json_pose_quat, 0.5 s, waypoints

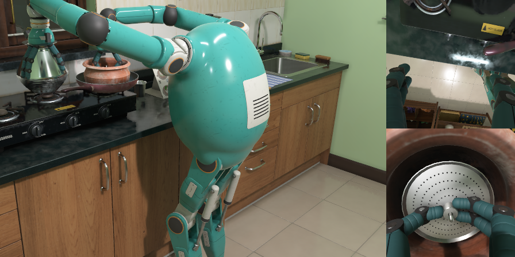R 470 114 204, 4 6 -100, 59 81 7, 13, tips 0 -18 128, 12 11 132, -12 13 132. L 353 509 299, 0 0 -100, 0 -100 0, 126, tips 0 75 145, 12 -74 147, -12 -74 147. Base. Camera -912 1399 661, 54 -76 -36, -81 -59 3
{"right": {"position": [0.470, 0.114, 0.204], "rotation": [0.009, 0.308, 0.951, 0.035], "gripper": 0.013, "thumb": [0.000, -0.018, 0.128], "index": [0.012, 0.011, 0.132], "middle": [-0.012, 0.013, 0.132]}, "left": {"position": [0.353, 0.509, 0.299], "rotation": [0.001, 1.000, -0.001, 0.002], "gripper": 0.126, "thumb": [0.000, 0.075, 0.145], "index": [0.012, -0.074, 0.147], "middle": [-0.012, -0.074, 0.147]}, "base": [0.000, 0.000, 0.000]}

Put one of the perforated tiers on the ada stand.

{"right": {"position": [0.470, 0.114, 0.191], "rotation": [0.013, 0.308, 0.951, 0.035], "gripper": 0.000, "thumb": [0.000, -0.003, 0.120], "index": [0.012, -0.002, 0.122], "middle": [-0.012, -0.003, 0.122]}, "left": {"position": [0.353, 0.509, 0.298], "rotation": [0.000, 1.000, 0.000, 0.000]}}
